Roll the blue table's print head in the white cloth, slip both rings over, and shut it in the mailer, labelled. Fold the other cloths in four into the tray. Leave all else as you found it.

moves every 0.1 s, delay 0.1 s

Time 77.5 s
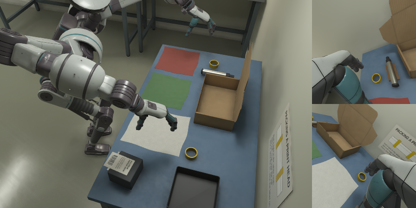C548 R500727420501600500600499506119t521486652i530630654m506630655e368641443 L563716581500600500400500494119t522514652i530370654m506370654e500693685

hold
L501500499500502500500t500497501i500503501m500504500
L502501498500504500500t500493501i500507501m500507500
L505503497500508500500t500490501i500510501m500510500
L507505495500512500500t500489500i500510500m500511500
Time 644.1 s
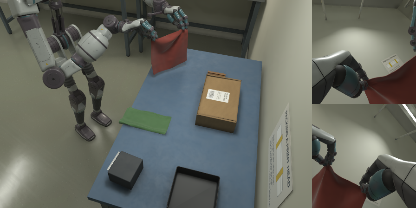C548 R495710557571556457548417470000t524561648i530574656m506569655e358754530 L538708580546556431470583547000t523442649i530427656m506431655e470701738

R493498493499514500500 L500498471500514500500
R494499494500514500500e511506521 L499499471500514500500
R495500494500514500500e513504521 L499499471500514500500
R495501494500515500500e513504521 L498502470500514501500
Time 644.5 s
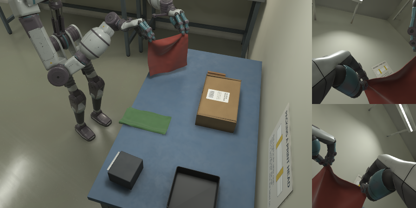C548 R491710553561556445541417462000t524561648i530574656m506569655e362756539 L538707569532556424479583552000t522442649i530427656m506431655e477702729

R495500494499515500500 L498500470500514500500
R496500494500514500500 L497500470500514500500
R496501494500514500500 L497500470500514500500
R496501494500514500500 L497500470500514501500
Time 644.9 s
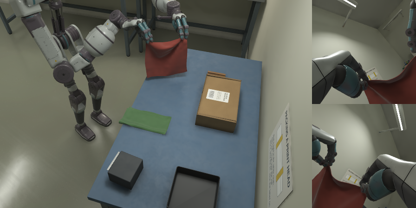C548 R489710550549556434533417455000t524561648i530574656m506569655e367757547 L536707557517556419489583555000t523442649i530427656m506431655e484703717

R496501494500514500500 L498501470500514501500e515507465
R497500494500514500500e515498514 L498501470500514500500
R497500494500514500500e516496511 L497501470500514500500
R496500493500513500500e518492501 L498499471500513500500
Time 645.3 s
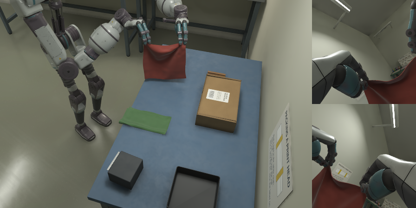C548 R487710548536556425524417449000t524562648i530574656m506569655e372756553 L535708544501556417500583556000t523442649i530427656m506431655e490706703

R496501494500512500500e519489493 L498500472500512500500
R497500495500511500500e519488489 L498501476500511500500
R498500495500509500500e516490493 L498500481500509500500
R498500497501507501500e510494498 L499500487500506500500
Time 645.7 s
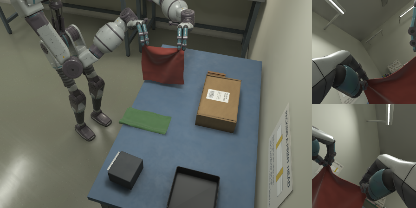C548 R485710545524555420515417447000t524562648i530574656m506569655e379752550 L533708534487556418509583555000t523442649i530427656m506431655e494707689

R498501499500504501500 L499500491500504500500
R499498500500502500500
hold
hold
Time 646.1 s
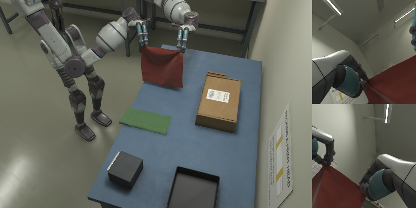C548 R484711544519556419513417446000t524562648i530574656m506569655e380752551 L533708531483556419512583555000t523442649i530427656m506431655e494707685

hold
hold
hold
hold
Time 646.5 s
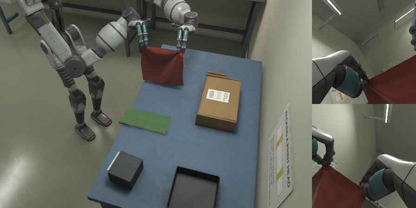C548 R484710544519556419513417446000t524562648i530574656m506569655e380752551 L533708531483556419512583555000t523442649i530427656m506431655e494707685

hold
hold
hold
hold
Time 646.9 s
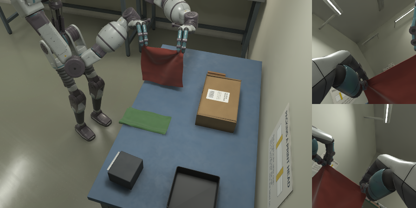C548 R484710544519556419513417446000t524562648i530574656m506569655e380752551 L533708531483556419512583555000t523442649i530427656m506431655e494707685

hold
hold
hold
hold
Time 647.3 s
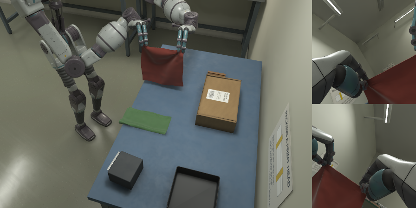C548 R484710544519556419513417446000t524562648i530574656m506569655e380752551 L533708531483556419512583555000t523442649i530427656m506431655e494707685

hold
R500501499 L500502499
L499504499
R499503498 L499507498
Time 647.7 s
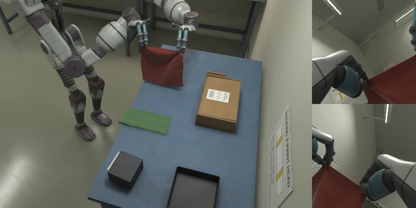C548 R484711544519556419513417446000t524562648i530574656m506569655e380752550 L533708531483556419512583555000t523442649i530427656m506431655e494707685

R498504497 L498509497
R497506495e493505502 L498512495
R497507493e490507506 L497514493
R497509491e486510511 L496515491
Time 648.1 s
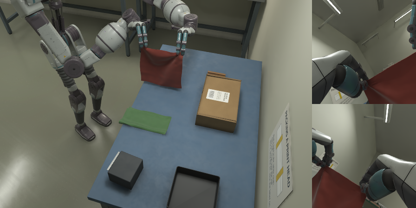C548 R483712543519556419513417446000t524562648i530574656m506569655e378754551 L532712529483556419512583555000t523442649i530426656m506431655e493710683

R497510489e486508507 L496513489
R496512487e487506499 L496513488501500500500
R495512485500500500500e488504493 L496512487
R495511485e489503491 L495511486
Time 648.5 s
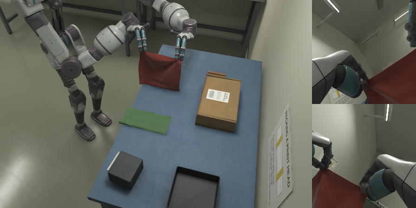C548 R482717538519556419513417446000t524562648i530574656m506569655e372756552 L530718525483556419512583555000t523442649i530426656m506431655e493712679

R496511485501500500500e489502492 L495511486
R496511485 L496510486
R495510485501500500500 L496510486501500500500
R495512485 L496512486
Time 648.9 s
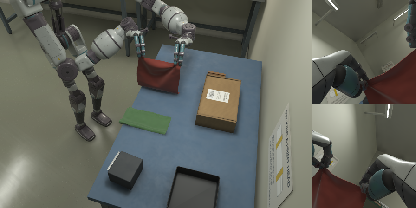C548 R480721532519557420512418445000t524562648i530574656m506569655e368757549 L529722519483556419512583555000t523442649i530426656m506431655e492714674

R495511485501500500500 L495511485501499499500
R496512485 L495512486501499499500
R496511486501500501500 L496511486
R496512486501500501500 L496512487501500500500
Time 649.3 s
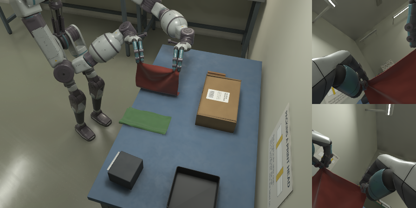C548 R478726526519558420513418444000t524562648i530574656m506569655e363758546 L527727514484558420512582557000t523442649i530426656m506431655e491716669

R496512486e490501491 L495512486
R496512485501500500500e490500490 L496512487502500500500
R496512485 L495512486
R496512486502500500500 L496511486
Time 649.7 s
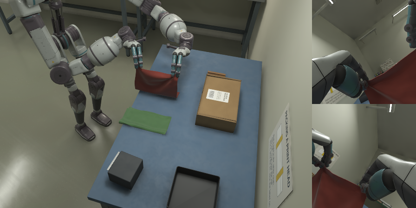C548 R477731520518559421513419443000t524562648i530574656m506569655e359758543 L525732508483559421512581558000t523442649i530426656m506431655e491717664

R496513487 L496513486501500499500
R496512486 L496512486
R496512485501500500500 L497511486501500499500
R496512486 L495513486502500500500
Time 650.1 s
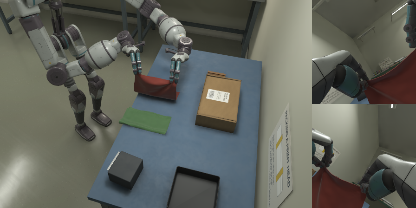C548 R475735515518560422513420441000t524562648i530574656m506569655e355759541 L524736503484560422513580559000t523442649i530426656m506431655e489719658

R496512487501500501500 L495513486
R496512486501500501500 L496512487
R496513486 L495512486501500500500
R496512487501499500500e490499491 L496512486
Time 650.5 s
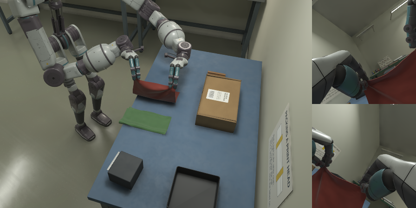C548 R473741509518561423514421440000t524562648i530574656m506569655e351759539 L522741497483561423513579560000t523442649i530426656m506431655e488720652

R496511488501499500500 L496511487501499499500
R497508489501500500500 L496510489501499499500
R497508491 L497507491
R498505494501500500500 L498505494501500500500
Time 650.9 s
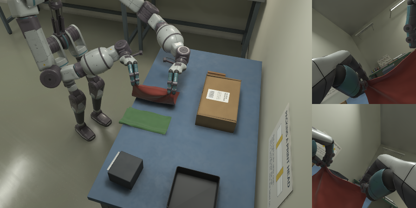C548 R472745505518562424514422439000t524562648i530574656m506569655e348759537 L520746492485563424513578561000t523442649i530426656m506431655e487721648

R499504496 L499504496
hold
hold
R500500500
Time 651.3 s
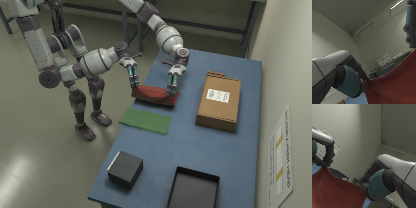C548 R471746503518563424514422439000t524562648i530574656m506569655e348759536 L520747491484563424513578562000t523442649i530426656m506431655e487721647

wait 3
R500500502 L500500502
R501501504 L501501504
R502501508501500500500 L502501506501500500500
R503501510 L503502508
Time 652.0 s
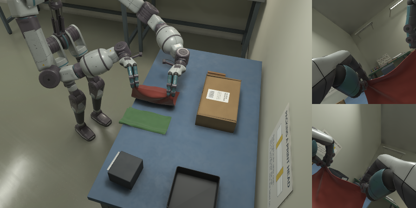C548 R472746504518563424514422439000t524562648i530574656m506569655e348759537 L520747492485563424513577562000t523442649i530426656m506431655e487721648

R504502513501500500500 L503502511501501500500
R504504515502500501500 L504504514502501500500
R505505517e508502509 L504504515
R505505518502500501500e508501509 L505505516502500499500
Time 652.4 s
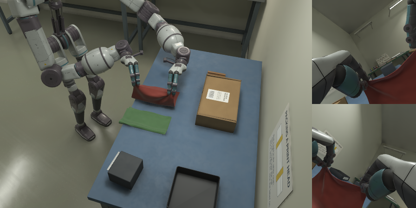C548 R473747510518565426515424437000t524562648i530574656m506569655e350760541 L522749496484565426513576564000t523442649i530426656m506431655e488720652

R505507517502500501500e507502510 L503508515502500500500
R505508516502500500500e506502512 L505507514502500500500
R505510516502500500500e506503512 L504509514502500500500
R505510516502500500500e505503512 L504510513502500499500
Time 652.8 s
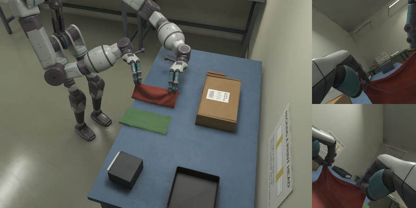C548 R475750517517567427515425435000t524562648i530574656m506569655e353761546 L523751502484567427514574565000t523442649i530426656m506431655e489720657

R504511516503500501500e505502512 L503511513502500499500
R504511515 L503510513502500500500
R505511515502500500500 L503510512502500500500
R504513514502500500500 L503512511502500500500
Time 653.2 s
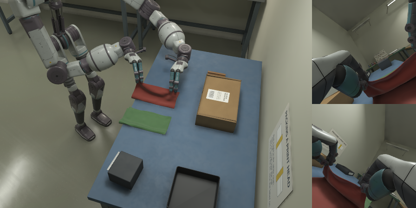C548 R477755523517569429516428433000t524562648i530574656m506569655e355762550 L525755508485569429514573567000t523442649i530426656m506431655e489720661

R504514513502500501500 L503512510502500499500
R504514512502500501500 L503512511502500499500
R503515512 L502513510502500499500
R503516511502500500500 L502513510503500500500
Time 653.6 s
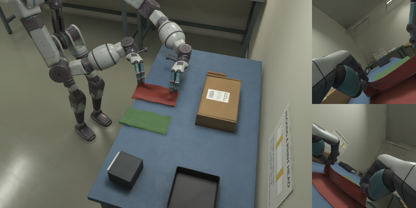C548 R478760528516571431516430431000t524562648i530574656m506569655e356763555 L526760512486571431515571569000t523442649i530426656m506431655e488720663

R503515510503500500500 L502512508
R503514509 L503510507502500500500
R503513508502500501500e502501504 L502510506502500499500
R502511506502500501500 L502507504502500499500
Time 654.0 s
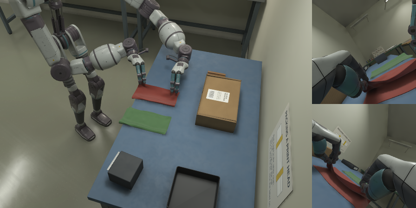C548 R479767532516573433516431429000t524562648i530574656m506569655e356763558 L527765515486573433515568571000t523442649i530426656m506431655e488721665

R502507503 L501505503
R501505502 L501504502501500500500
R500503501501499500500 L500502501501500500500
R500501501 L500500500
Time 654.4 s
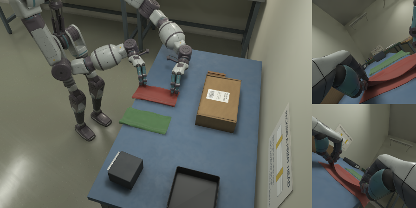C548 R480770534515574434516433428000t524562648i530574656m506569655e357763559 L527767517486574434515567573000t523442649i530426656m506431655e489720665

hold
hold
hold
R500500501 L500500501
R500500502 L501500502
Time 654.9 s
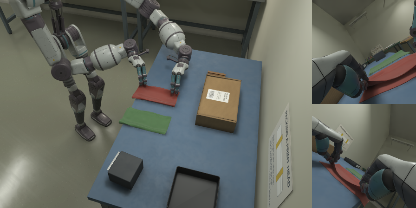C548 R480770534516575435517433427000t524562648i530574656m506569655e356763559 L527767517486574435515567573000t523442649i530426656m506431655e489720665

R501501503 L501501503
R501501503 L501501503
R501501503 L501501503
R501500503 L501499503
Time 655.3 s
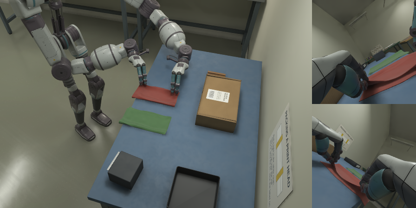C548 R480770535516574435517433427000t524562648i530574656m506569655e357763560 L527768518486574435515567573000t523442649i530426656m506431655e489720666

hold
hold
hold
Lt498512504i499493500m500492499
hold
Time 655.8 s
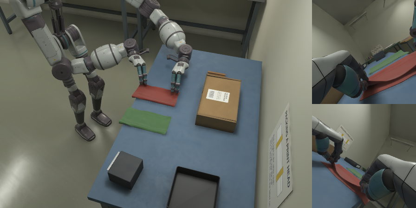C548 R480770536516575435517433427000t524562648i530574656m506569655e357763560 L528767518486574435515567573000t523442649i530425656m506429654e489720666

Li499493500m501492499
Li500490501m501490501
Li500489501m500489502
Li500489501m500489502
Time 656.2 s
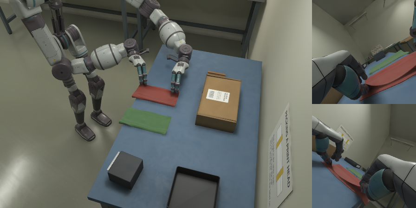C548 R480770536516575435517433427000t524562648i530574656m506569655e357763560 L528767518486574435515567573018t521453653i529413657m506416655e489720666

Li500490500m500489501
Li500490499m500489500
Li500490499m500489500
Li500489499m500489500
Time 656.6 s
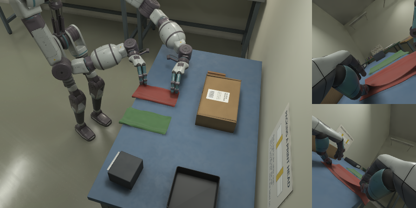C548 R480770536516575435517433427000t524562648i530574656m506569655e357763560 L528767518486574435515567573032t521454653i529400656m506402656e489720666

Li500488499m500489499
Li501489498m500489499
Li501492499m500490499
Rt497485505i499507500m500508499
